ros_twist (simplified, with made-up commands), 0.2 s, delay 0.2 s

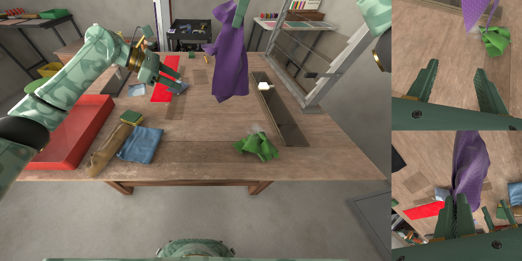R 592 -100 422, 37 6 -93, -90 29 -34, 3. L 615 67 252, 16 -81 -56, -99 -13 -11, 50. Base. Head 0 50. Camera 182 0 497, 64 0 -77, 0 -100 0

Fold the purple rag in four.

right_twist: {linear: {x: 0.000, y: 0.000, z: 0.000}, angular: {x: 0.00, y: 0.00, z: 0.00}}
right_gripper: {position: 0.006}
left_twist: {linear: {x: 0.000, y: 0.000, z: 0.000}, angular: {x: 0.00, y: 0.00, z: 0.00}}
left_gripper: {position: 0.050}
cmd_vel: {linear: {x: 0.000, y: 0.000}, angular: {z: 0.00}}
head: {pan: 0.00, tilt: 0.00}
